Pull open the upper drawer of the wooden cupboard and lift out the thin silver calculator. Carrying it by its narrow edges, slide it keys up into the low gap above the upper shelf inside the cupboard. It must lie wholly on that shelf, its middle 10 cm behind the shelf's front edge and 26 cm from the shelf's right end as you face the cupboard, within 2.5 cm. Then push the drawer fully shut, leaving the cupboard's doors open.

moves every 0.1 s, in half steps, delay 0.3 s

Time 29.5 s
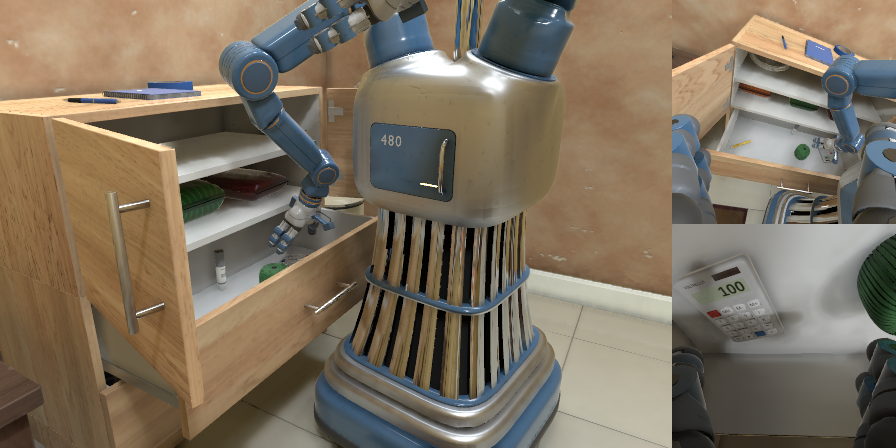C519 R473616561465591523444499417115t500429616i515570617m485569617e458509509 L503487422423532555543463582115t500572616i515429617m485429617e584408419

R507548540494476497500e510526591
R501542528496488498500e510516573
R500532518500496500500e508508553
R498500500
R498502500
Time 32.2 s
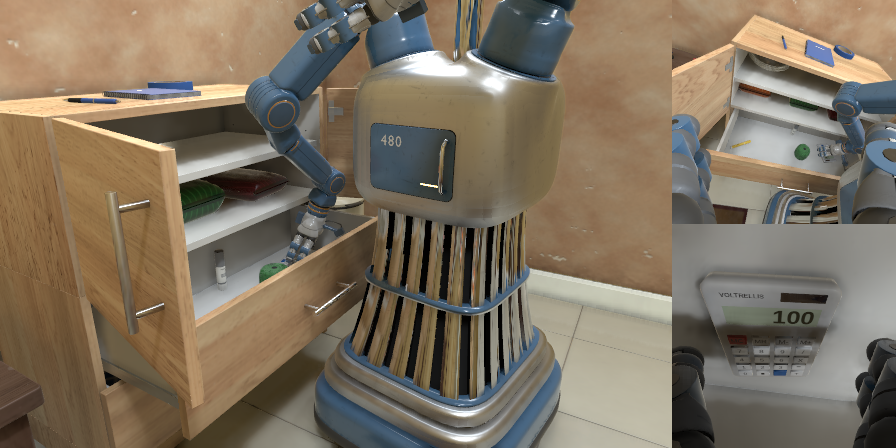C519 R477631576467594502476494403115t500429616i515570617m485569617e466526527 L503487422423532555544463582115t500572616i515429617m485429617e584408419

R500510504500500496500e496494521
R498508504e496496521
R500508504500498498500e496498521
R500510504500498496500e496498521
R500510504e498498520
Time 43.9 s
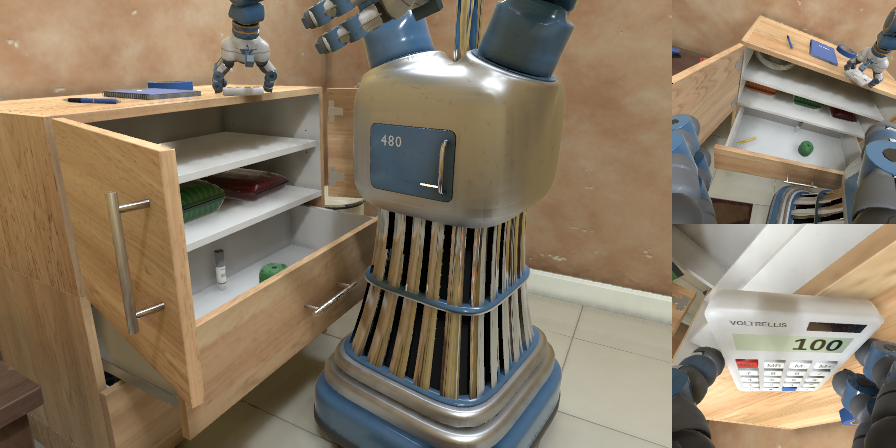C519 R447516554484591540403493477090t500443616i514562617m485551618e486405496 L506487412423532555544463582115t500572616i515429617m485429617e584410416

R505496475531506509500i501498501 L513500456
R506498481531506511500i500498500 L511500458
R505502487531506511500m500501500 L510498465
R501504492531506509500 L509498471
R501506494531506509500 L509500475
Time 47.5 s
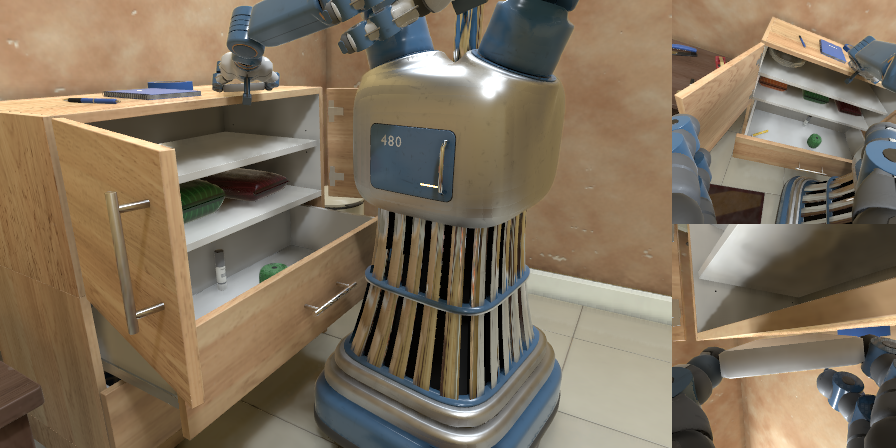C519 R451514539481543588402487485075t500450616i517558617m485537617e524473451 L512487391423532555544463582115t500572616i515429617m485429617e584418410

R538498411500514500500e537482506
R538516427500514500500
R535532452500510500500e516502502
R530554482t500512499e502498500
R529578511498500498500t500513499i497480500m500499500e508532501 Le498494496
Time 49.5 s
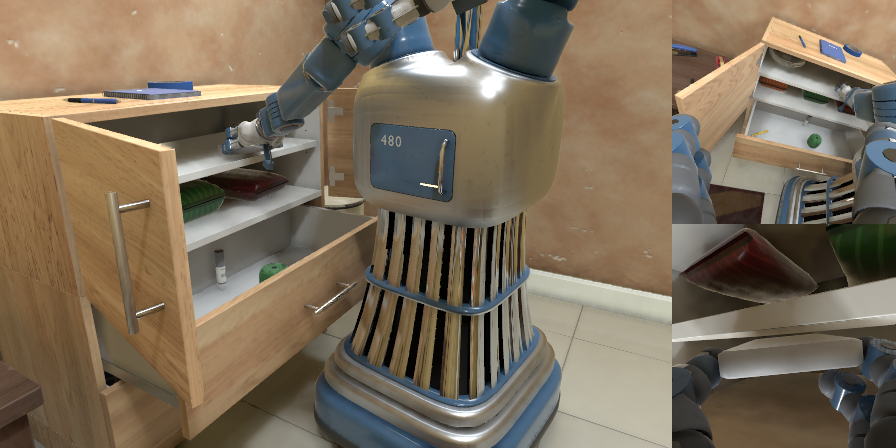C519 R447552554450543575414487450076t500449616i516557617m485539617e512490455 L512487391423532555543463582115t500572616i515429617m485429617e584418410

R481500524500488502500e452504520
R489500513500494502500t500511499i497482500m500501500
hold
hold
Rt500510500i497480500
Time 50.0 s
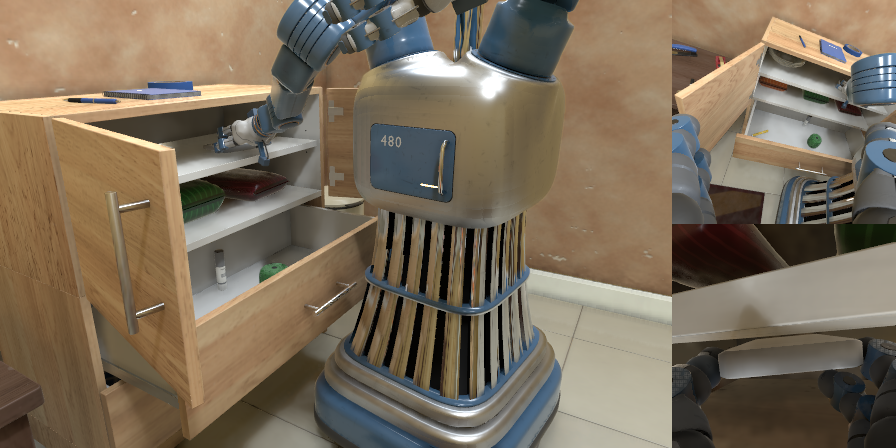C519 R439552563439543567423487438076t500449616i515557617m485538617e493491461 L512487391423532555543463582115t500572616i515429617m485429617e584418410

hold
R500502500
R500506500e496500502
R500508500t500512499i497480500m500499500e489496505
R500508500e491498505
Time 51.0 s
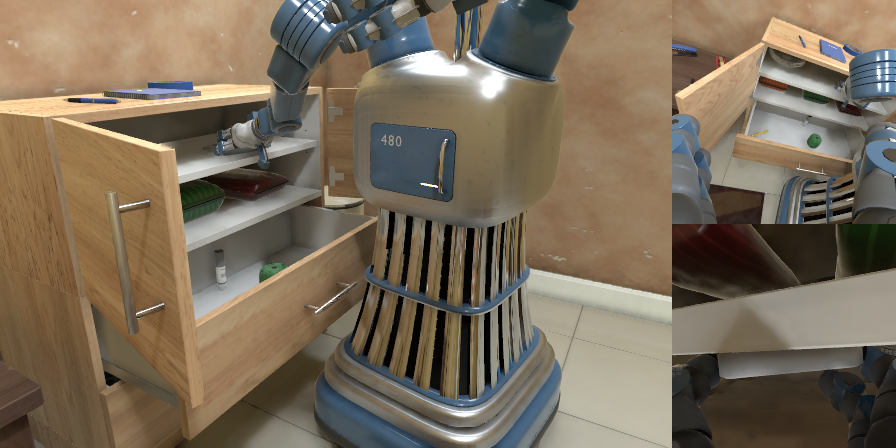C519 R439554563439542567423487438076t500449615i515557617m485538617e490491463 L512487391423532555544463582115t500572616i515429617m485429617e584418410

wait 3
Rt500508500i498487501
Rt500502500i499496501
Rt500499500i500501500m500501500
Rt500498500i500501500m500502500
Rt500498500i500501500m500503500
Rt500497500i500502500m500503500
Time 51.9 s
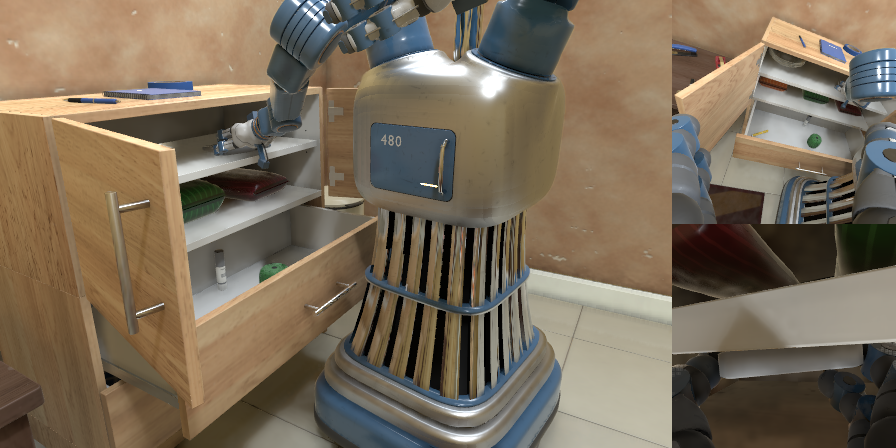C519 R439554563439543567423487438077t500449615i515559617m485538617e490491462 L512487391423532555544463582115t500572616i515429617m485429617e584418410

Rt500494500i500505500m500509500
Rt500487500i500510500m500520501
Rt500484499i500508501m500521500
Rt500486499i500504501m500516500
Rt500489498i500499500
Ri500497501m500504500
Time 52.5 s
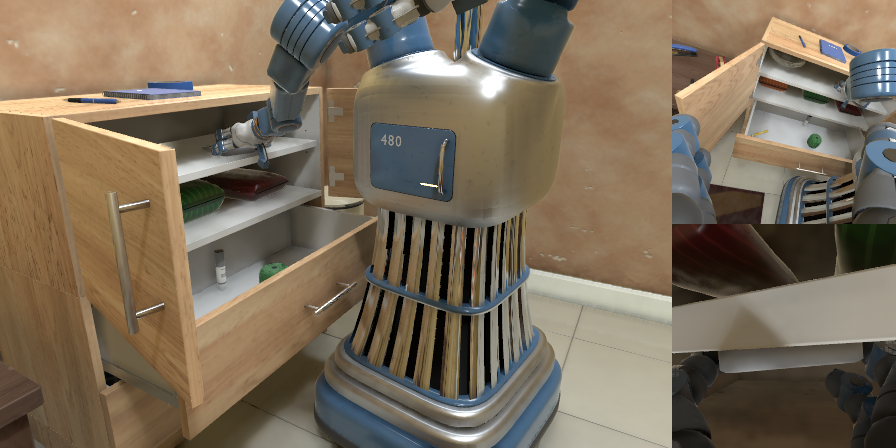C519 R439554563439543567423487438090t500443616i515565617m485547617e490491462 L512487391423532555544463582115t500572616i515429617m485429617e584418410

R502502498t500497499i500496500
R511500491t500499500i500496500e502488496
R520496480t500502501e507476489
R532494464498500500500t500503501
R542492449496502498500t500505501
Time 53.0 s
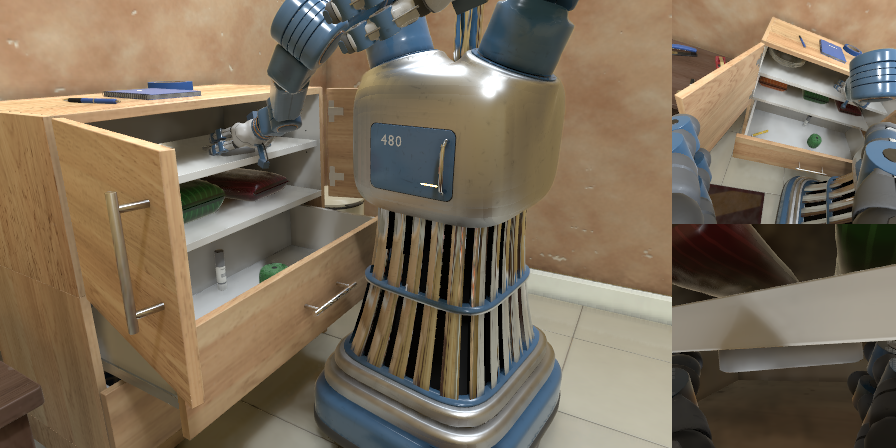C519 R439554562439543567423487438114t500428614i515567618m485563618e491491462 L512487391423532555544463582115t500572616i515429617m485429617e584418410

R551492432493508493500t500505501
R553498419488512487500
R557502415486514485500t500502500
R556508413484514486500
R556516411485514488500t500501500
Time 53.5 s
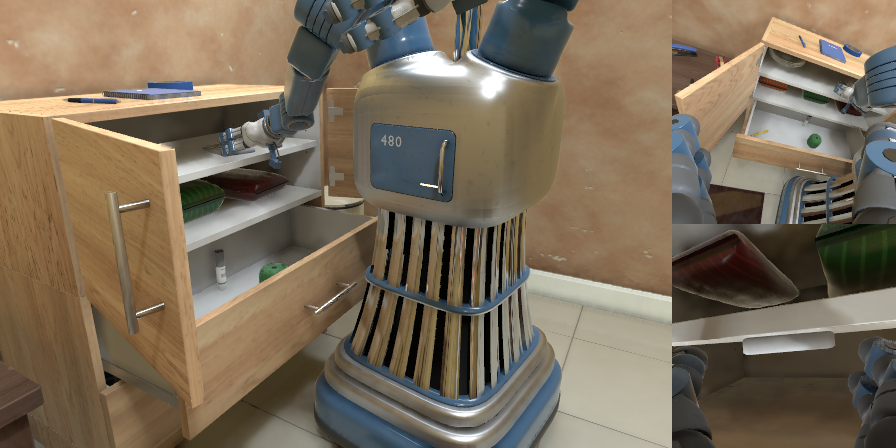C519 R449552550442546567421487440108t500433616i515564617m485563618e503482455 L512487391423532555544463582115t500572616i515429617m485429617e584418410

R552524411485516490500
R551530414487516489500
R551536414487516489500
R549538414485516490500
R549540414485514490500
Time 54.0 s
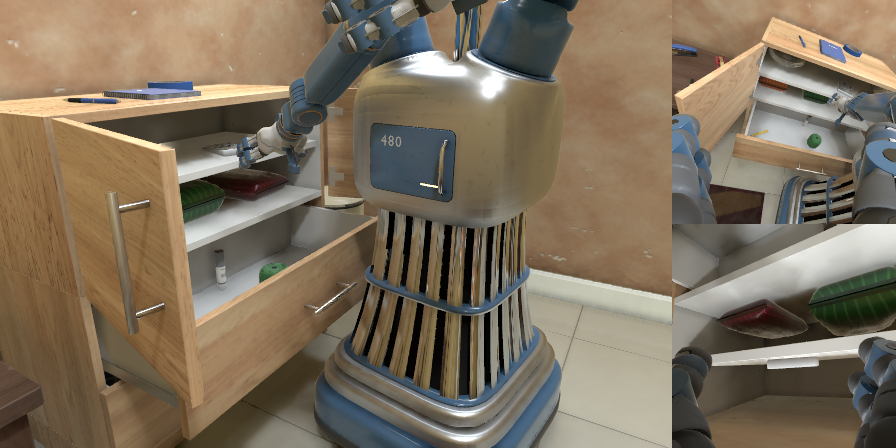C519 R465556526457562566412489453106t500435616i515564617m485563618e532472451 L512487391423532555544463582115t500572616i515429617m485429617e584418410

R548540412485514490500
R549538414485516490500
R549538414485516490500
R549540416485514490500
R549544420487510491500
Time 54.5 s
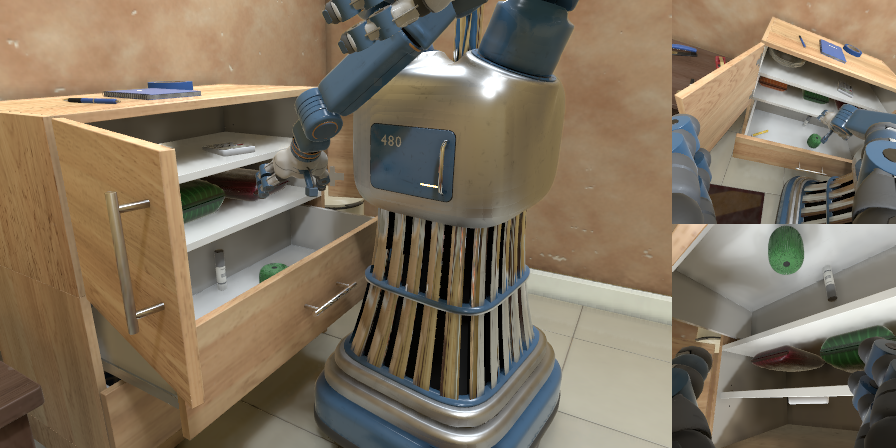C519 R479566502473574561406493467106t500435616i516564617m485563618e548472454 L512487391423532555544463582115t500572616i515429617m485429617e584418410

R548552424489506491500
R543568435489498491500e486522498
R534582448491488493500e480534498
R526592467496476496500e482548502
R518594482496470498500e485556506
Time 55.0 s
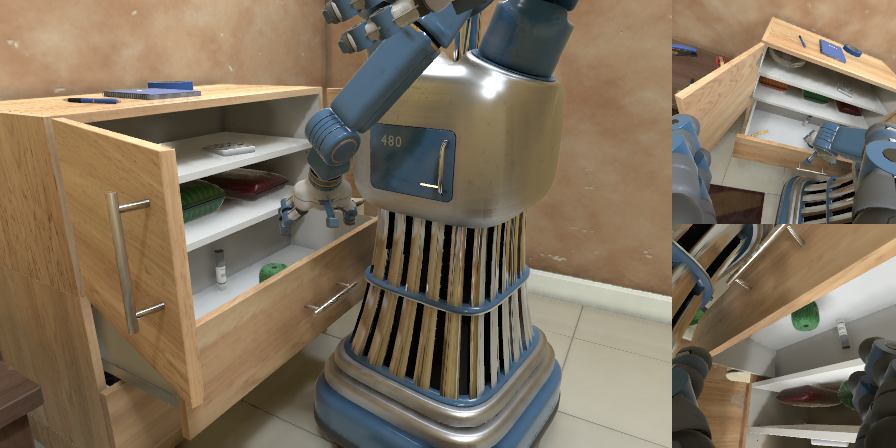C519 R492578479486583554402498478106t500435616i516564617m485563618e549474454 L512487391423532555543463582115t500572616i515429617m485429617e584418410

R511584493498472500500e485554508
R504566498498476500500e485544508
R493540505498484500500e480526502
R485518510e480512498
R489506507e490504499
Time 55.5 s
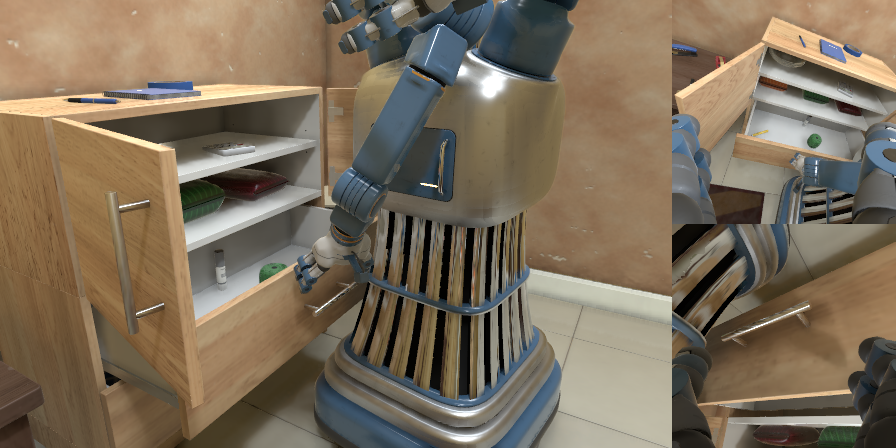C519 R499603470478585548409500458106t500435616i516564617m485563618e544487455 L512487391423532555543463582115t500572616i515429617m485429617e584418410

hold
hold
hold
R493500505
R483500510
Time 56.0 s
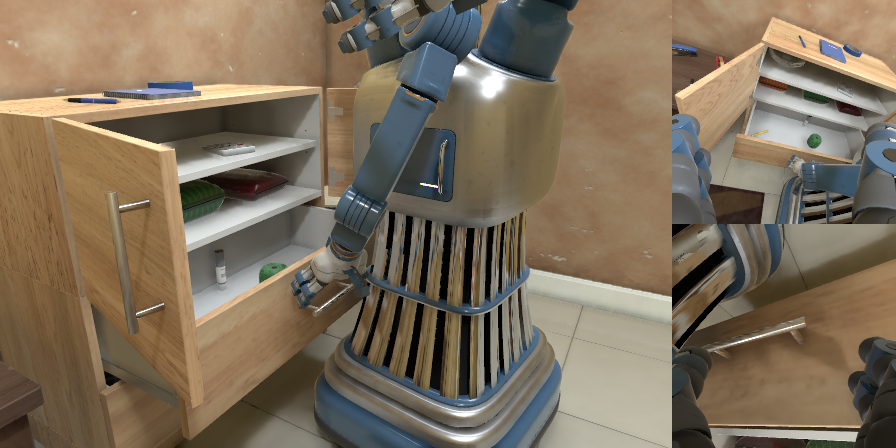C519 R497609472475586545412500452106t500435616i515564617m485563618e541491456 L512487391423532555544463582115t500572616i515429617m485429617e584418410

R479498512
R476498515
R470500520
R461500529
R452500534m497503499
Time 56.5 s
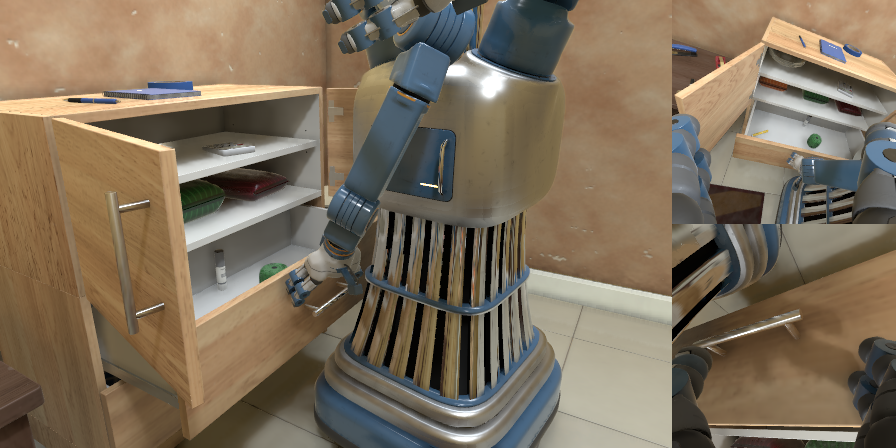C519 R494609473475586545412500452105t500435616i516564617m486562618e538491455 L512487391423532555544463582115t500572616i515429617m485429617e584418410

R444500539
R437500543m496504499
R429500546500500500500
R423500549m495504499
R423500549m495505499
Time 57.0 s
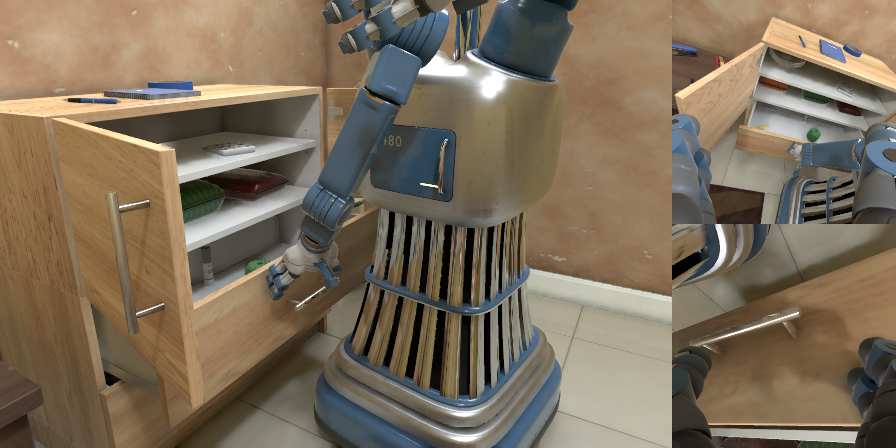C519 R481609481475586545412500452105t500435616i516564617m488562618e529491454 L512487391423532555544463582115t500572616i515429617m485429617e584418410

R425500549m494505499
R431500546500502500500
R438498539m494505498
R445498532
R455498527
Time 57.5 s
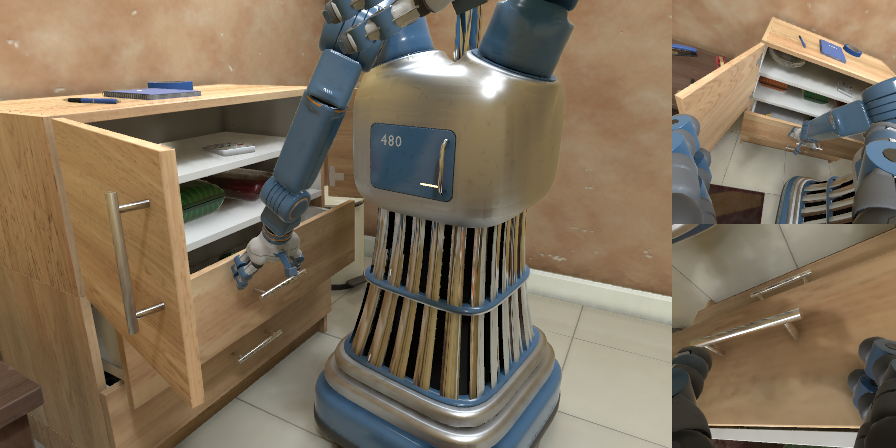C519 R461609494475586545413500451106t500435616i516564617m486563618e509493457 L512487391423532555543463582115t500572616i515429617m485429617e584418410

R464500522m497503499
R472500517m498502499
R480498514
R485500512m499501500
R489500507m499500500
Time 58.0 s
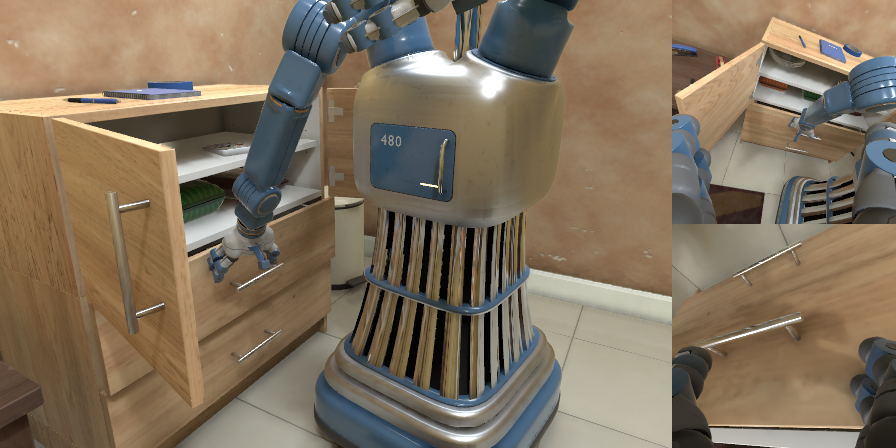C519 R449609502475586545412500452107t500435616i515564617m482565617e495493461 L512487391423532555543463582115t500572616i515429617m485429617e584418410

R489500507m500500501
R489500507
Rm499500500
hold
Rm495502499
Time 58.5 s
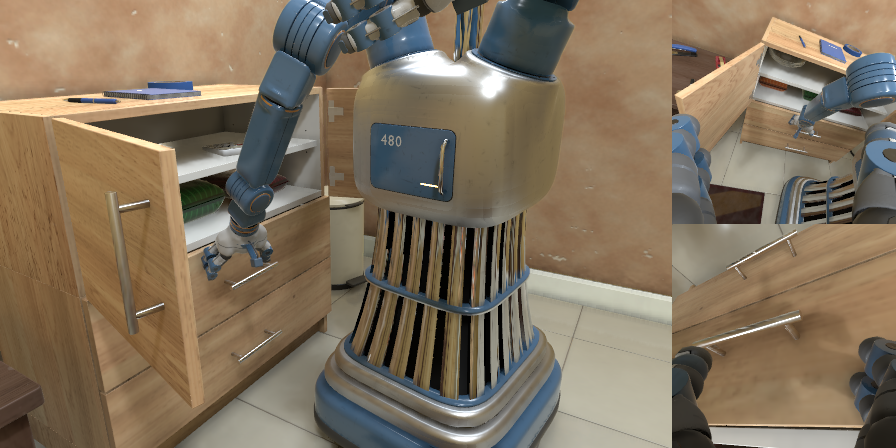C519 R445609504475586545413500451106t500435616i516564617m485564617e491494463 L512487391423532555544463582115t500572616i515429617m485429617e584418410

hold
R500500502t500497500i500503500m495505499
R511498495t500493500i500504501m494508500
R524496485m494508500
R543492473i500504500m496508499
R560486463m501502500
R569472456m503499500
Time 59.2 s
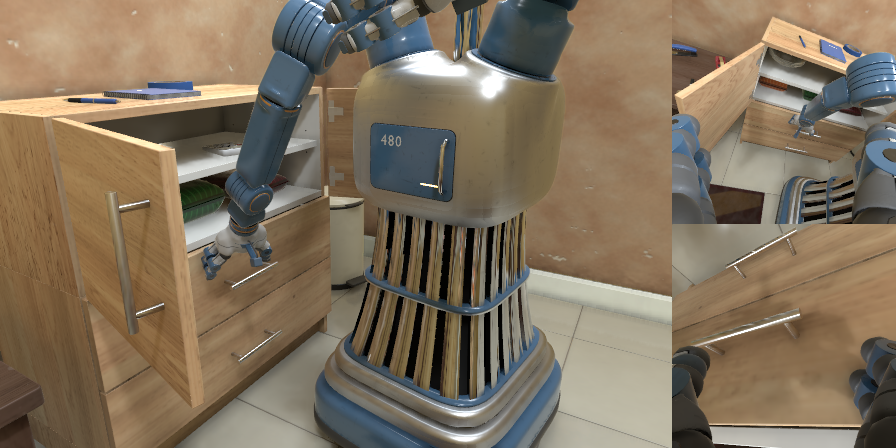C519 R445608504475586545413500451112t500432616i515566618m485566618e491493463 L512487391423532555543463582115t500572616i515429617m485429617e584418410

R575462455
R568460460
R557464467m501500500
R539474475
R524482483
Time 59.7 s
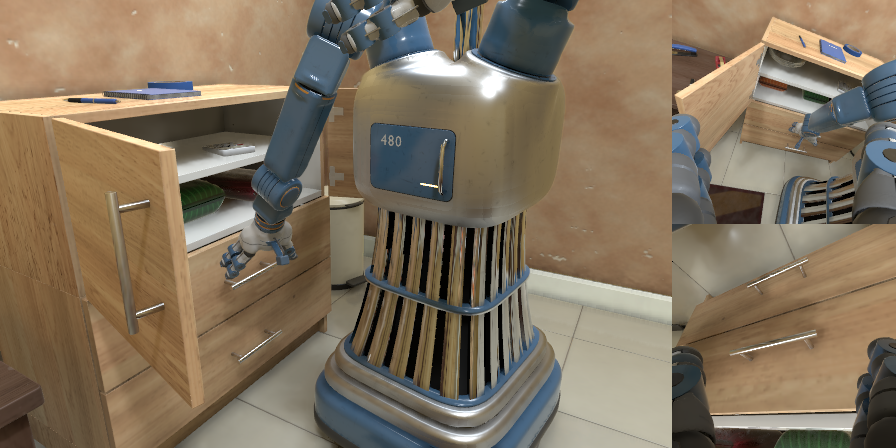C519 R462602494475586545412500452115t500428616i515570617m484571617e507486455 L512487391423532555544463582115t500572616i515429617m485429617e584418410

R513492492
hold
hold
hold
hold
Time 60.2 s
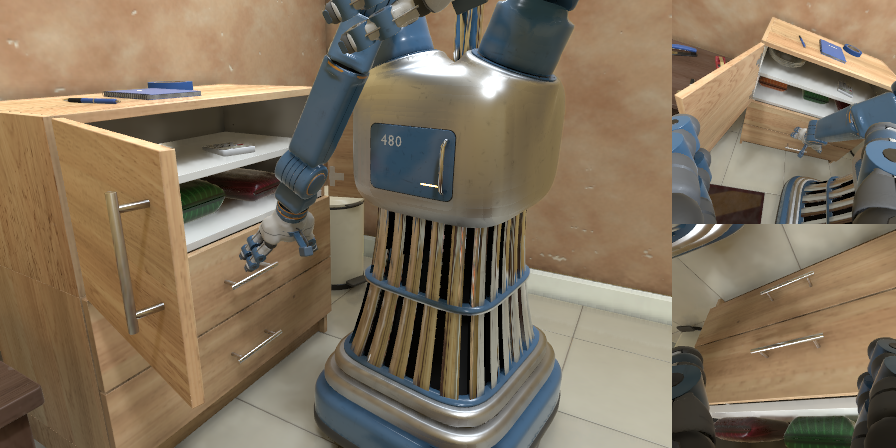C519 R472596487475586545412500452115t500428616i516570617m485571617e517480452 L512487391423532555544463582115t500572616i515429617m485429617e584418410

hold
hold
hold
hold
hold
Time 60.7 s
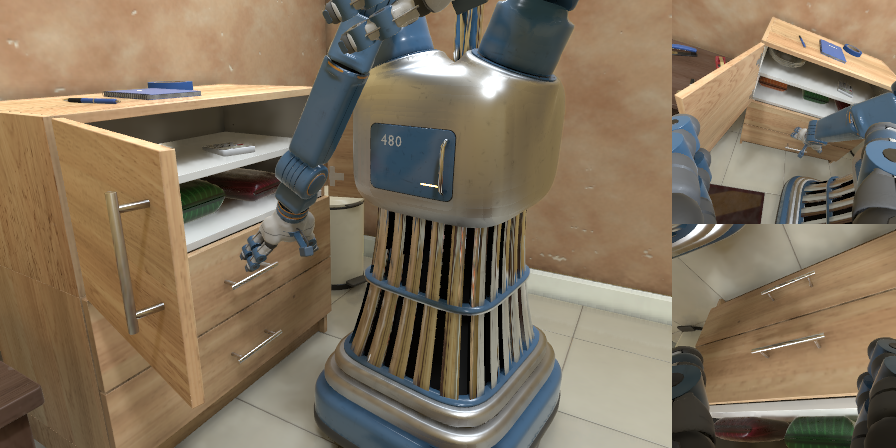C519 R472596488475586545412500452115t500428616i515570617m485571617e517480452 L512487391423532555544463582115t500572616i515429617m485429617e584418410

hold
hold
hold
hold
hold
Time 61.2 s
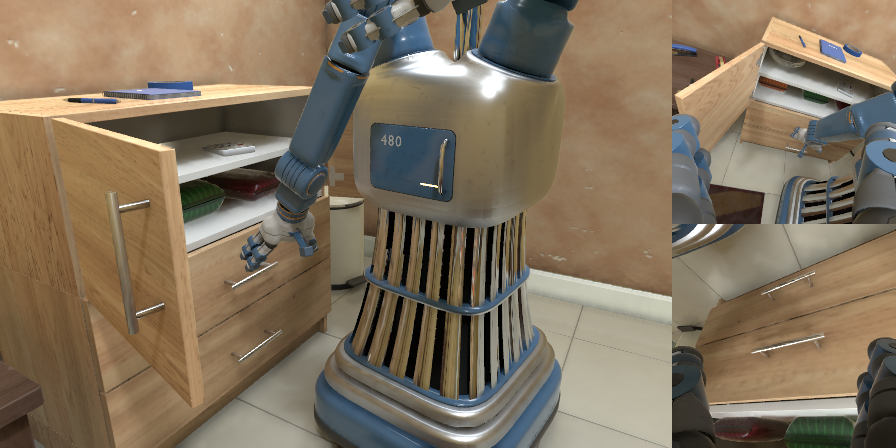C519 R472596488475586545412500452115t500428616i516570617m485571617e517480452 L512487391423532555544463582115t500572616i515429617m485429617e584418410

done
